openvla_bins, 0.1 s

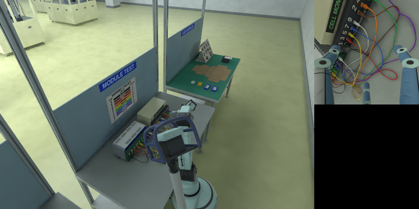R 178 141 1741, -43 55 72, 76 65 -4, 140, tips 0 -77 148, 67 39 147, -68 39 148. Base. Camera 1350, -1 -79 -61

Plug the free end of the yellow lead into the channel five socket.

136 127 122 128 128 128 255 128 126 128 128 128 128 128 128 128 128 128 128
